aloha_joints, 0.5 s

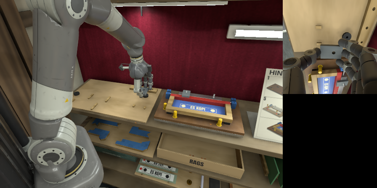R joints 16 14 48 114 -32 57 -13, 506 215 109, 16 4 -99, 76 63 14, 54, tips 0 -36 175, 30 29 177, 0 41 179, -30 29 177. Torso joints 629. Camera 116 -448 582, 42 73 -54, 85 -52 -5
[0.281, 0.239, 0.839, 1.995, -0.565, 0.995, -0.234, 0.35, 0.000, -0.036, 0.175, 0.030, 0.029, 0.177, 0.000, 0.041, 0.179, -0.030, 0.029, 0.177, 0.629]

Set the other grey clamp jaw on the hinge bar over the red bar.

[0.437, 0.185, 0.758, 2.100, -0.502, 0.514, -0.236, 0.26, 0.000, -0.031, 0.175, 0.030, 0.031, 0.177, 0.000, 0.031, 0.177, -0.030, 0.031, 0.177, 0.629]
